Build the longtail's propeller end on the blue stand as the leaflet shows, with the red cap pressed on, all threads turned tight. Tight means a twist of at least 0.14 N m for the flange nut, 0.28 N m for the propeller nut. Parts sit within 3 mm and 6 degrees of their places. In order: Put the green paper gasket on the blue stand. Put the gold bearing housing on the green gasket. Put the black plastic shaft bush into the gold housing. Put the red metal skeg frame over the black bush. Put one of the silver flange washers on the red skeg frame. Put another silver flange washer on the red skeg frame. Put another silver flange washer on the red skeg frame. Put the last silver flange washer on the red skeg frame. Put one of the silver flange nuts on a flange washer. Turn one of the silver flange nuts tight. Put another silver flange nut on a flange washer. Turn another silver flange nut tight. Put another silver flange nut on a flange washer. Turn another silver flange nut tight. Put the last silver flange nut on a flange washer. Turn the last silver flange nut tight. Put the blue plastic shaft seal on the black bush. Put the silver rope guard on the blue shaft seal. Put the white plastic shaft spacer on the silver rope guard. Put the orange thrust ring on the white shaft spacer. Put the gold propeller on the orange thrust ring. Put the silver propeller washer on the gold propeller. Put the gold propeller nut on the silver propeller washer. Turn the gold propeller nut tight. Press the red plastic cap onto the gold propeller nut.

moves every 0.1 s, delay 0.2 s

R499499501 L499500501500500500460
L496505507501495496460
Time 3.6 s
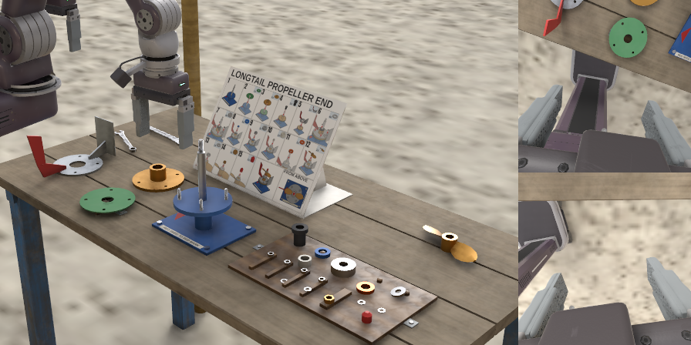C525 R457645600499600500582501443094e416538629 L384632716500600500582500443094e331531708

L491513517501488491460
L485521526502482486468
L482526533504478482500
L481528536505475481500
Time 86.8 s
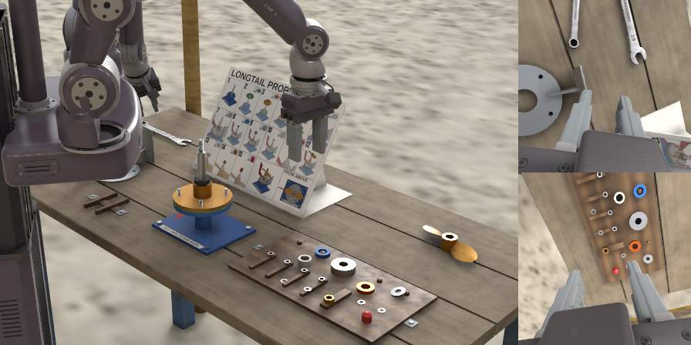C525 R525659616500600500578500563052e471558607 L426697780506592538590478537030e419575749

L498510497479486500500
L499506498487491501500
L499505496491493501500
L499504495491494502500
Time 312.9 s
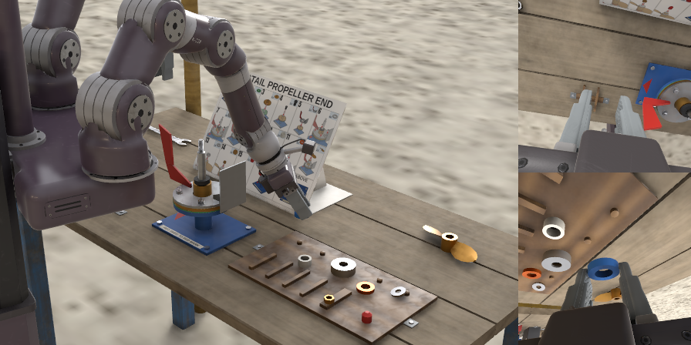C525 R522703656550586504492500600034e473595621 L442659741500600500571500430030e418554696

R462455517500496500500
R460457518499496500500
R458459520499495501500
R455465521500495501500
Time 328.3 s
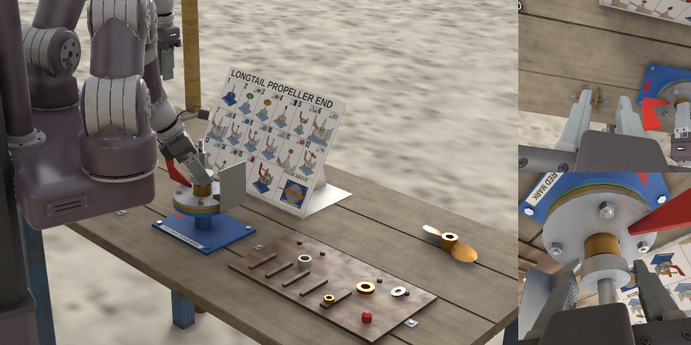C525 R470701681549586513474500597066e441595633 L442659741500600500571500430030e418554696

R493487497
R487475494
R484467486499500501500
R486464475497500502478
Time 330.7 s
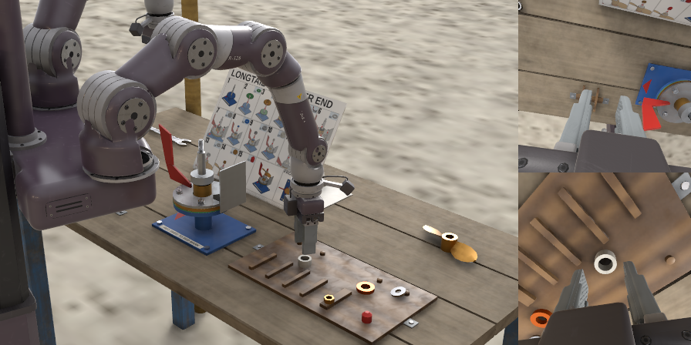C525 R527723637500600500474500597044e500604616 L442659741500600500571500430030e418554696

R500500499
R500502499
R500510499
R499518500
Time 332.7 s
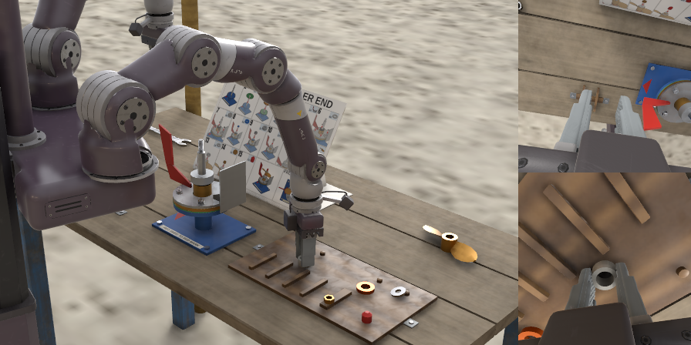C525 R527732637500600500474500597027e501612616 L442659741500600500571500430030e418554696

R487461507500496500500
R478454513500493500500
R472450517500491500500
R470451517500491501500
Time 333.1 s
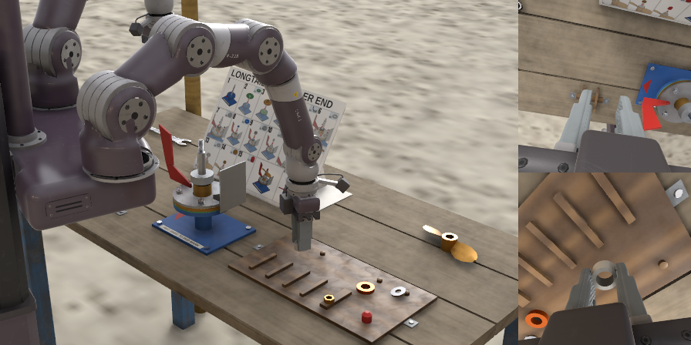C525 R521715641501600501467500594027e496598618 L442659741500600500571500430030e418554696

R470451517500491501500
R471451518500491501500
R468453519500490501500
R465456521500490501500
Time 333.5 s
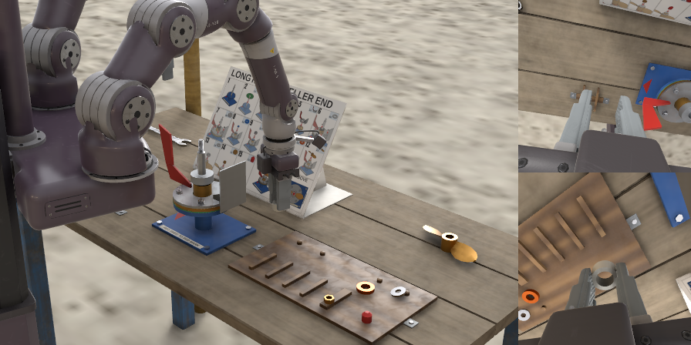C525 R510697648501600501456500590027e485580619 L442659741500600500571500430030e418554696

R462460523500491501500
R459464525500491501500
R456471527500491501500
R453477529500491502500
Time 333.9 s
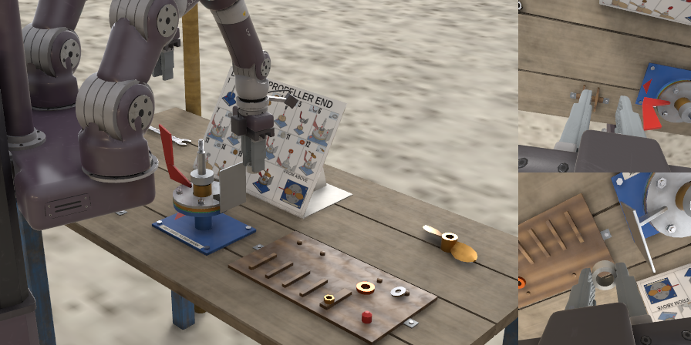C525 R495680658501600501444500583027e472568619 L442659741500600500571500430030e418554696

R452483531500491501500
R451489530500491501500
R455495527500491501500
R463498522501493501500
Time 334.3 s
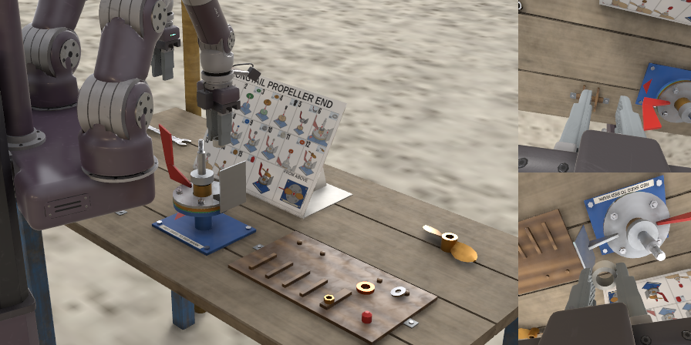C525 R473672672501600500433500574027e459565624 L442659741500600500571500430030e418554696

R478499513501496501500
R491499504
hold
hold
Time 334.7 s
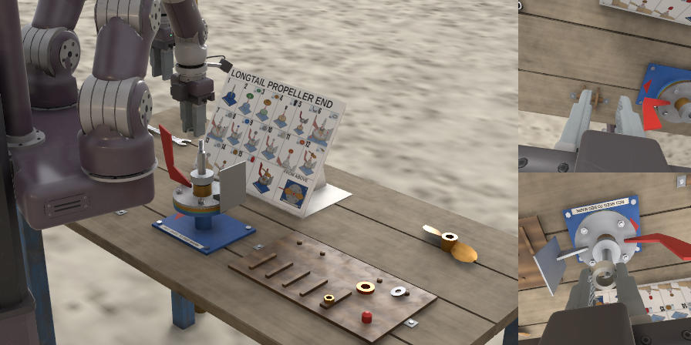C525 R465672677500600501429500570027e454567627 L442659741500600500571500430030e418554696

R507500506
R513502513499500500500
R511509510
R505515503
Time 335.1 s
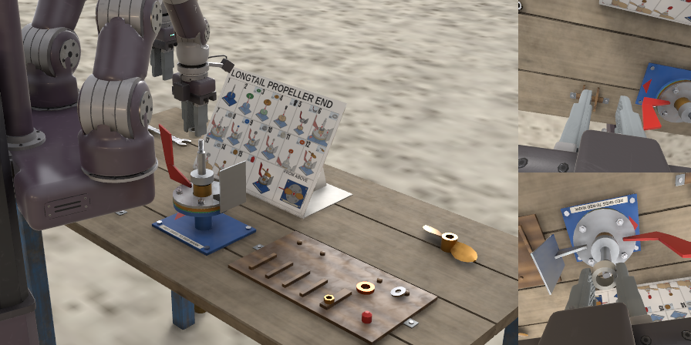C525 R468673680500600500429500570027e456569629 L442659741500600500571500430030e418554696

R500520499501500499500
R499522498
R499519498
R500514498
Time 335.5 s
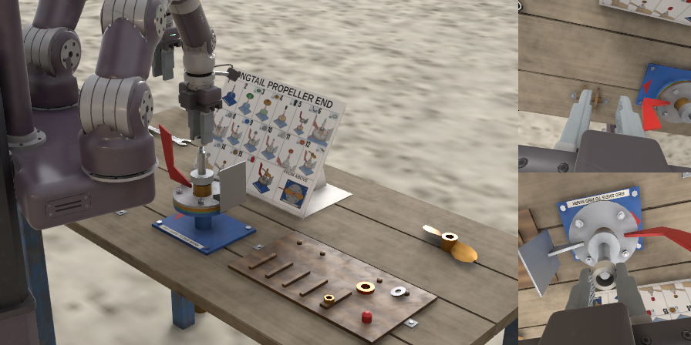C525 R469682681500600500429500570027e457575632 L442659741500600500571500430030e418554696

R500507499
hold
hold
hold
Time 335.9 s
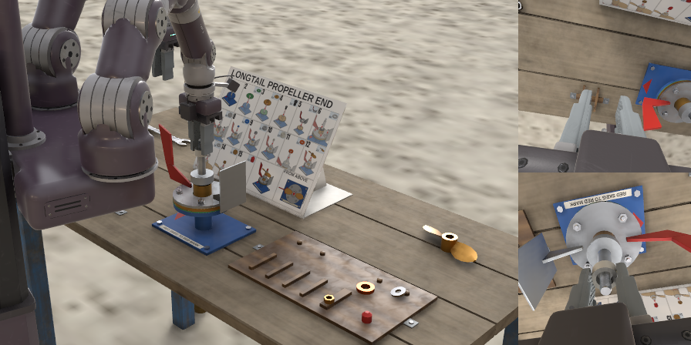C525 R469685681500600500429500570027e457578633 L442659741500600500571500430030e418554696

R499510498
R499521498
R500525499
R500523499
R500517498
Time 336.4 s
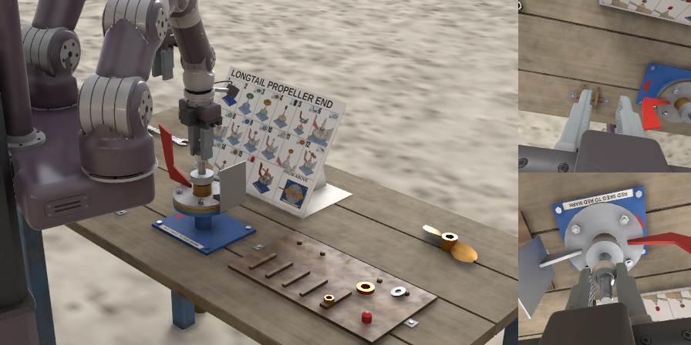C525 R469692681500600500429500570027e458582636 L442659741500600500571500430030e418554696

R500510498
hold
hold
hold
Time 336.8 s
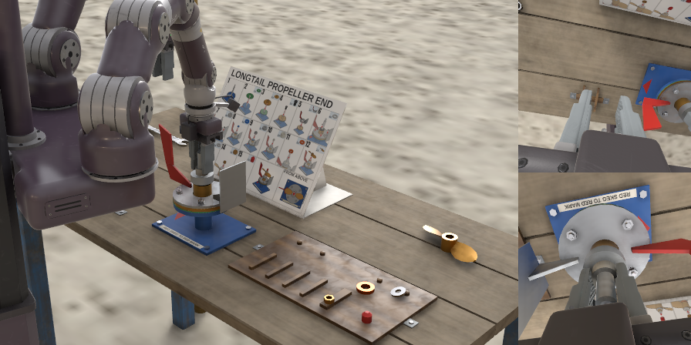C525 R469697681500600500429500570027e458586637 L442659741500600500571500430030e418554696

R500501499500500500515
R500500499
hold
hold
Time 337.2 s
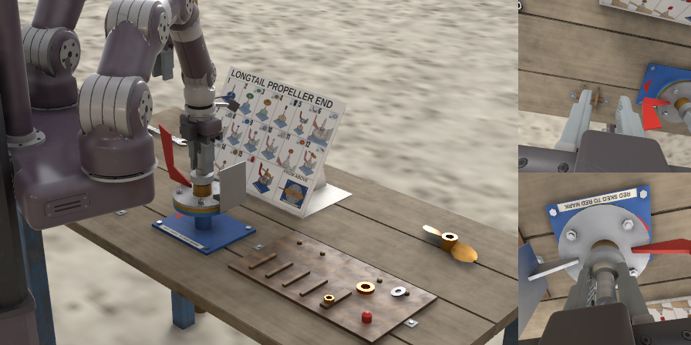C525 R469698681500600500429500570042e458586637 L442659741500600500571500430030e418554696

R499498498
hold
hold
hold
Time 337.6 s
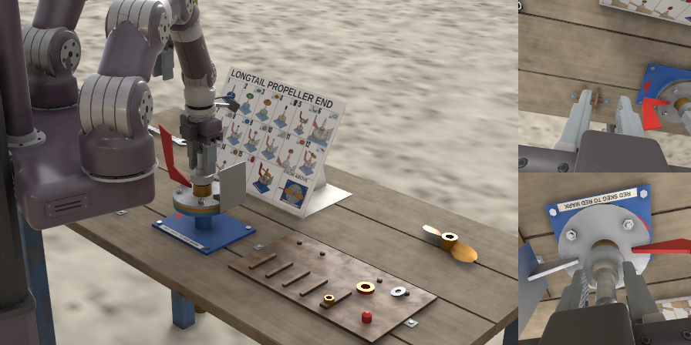C525 R469697681500600500429500570042e458586637 L442659741500600500571500430030e418554696

R507493507
R517487514500500500510
R530486515500502500500
R541488512500505500500
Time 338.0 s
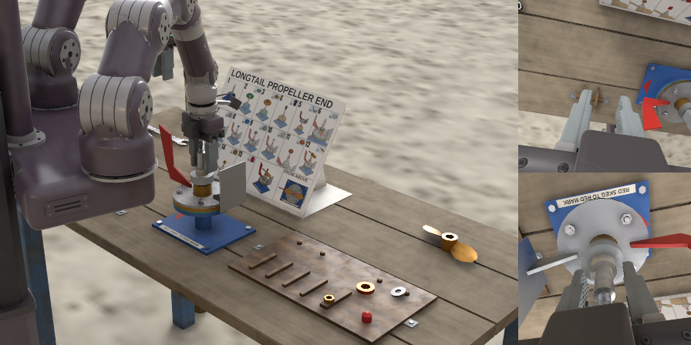C525 R473695684500600500429500570052e460586637 L442659741500600500571500430030e418554696

R549495501500508500500
R553503487500510500500
R551510472501511500500
R547513463501511499500
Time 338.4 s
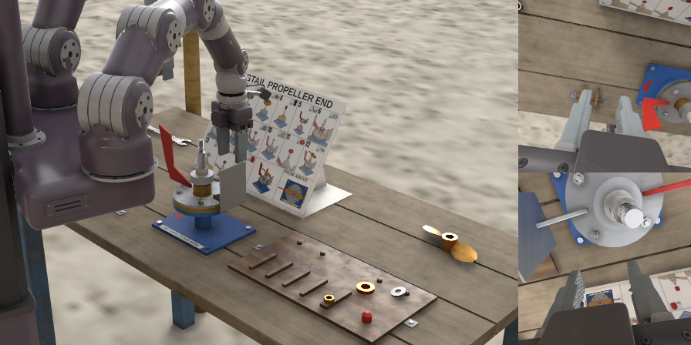C525 R495693684499600500438500579052e471590636 L442659741500600500571500430030e418554696

R543516458500512499500
R541517456500512499500
R539518454500512499500
R538518454499512499500
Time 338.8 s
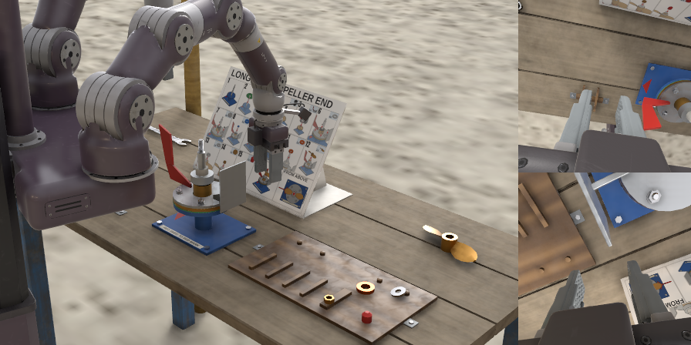C525 R511700669500600500451499587052e484592629 L442659741500600500571500430030e418554696

R538518453499511499500
R537519453500511499500
R536519452500512499500
R536519452500512499500
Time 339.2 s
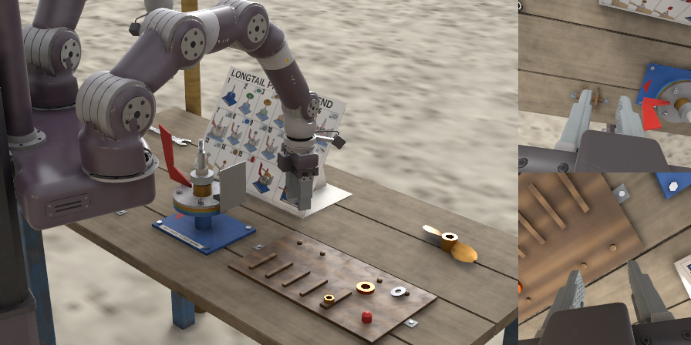C525 R528708650500600500466500594052e495596620 L442659741500600500571500430030e418554696

R536519452500512499500
R535519452499511500500
R535519452499511500500
R535519453500512499500
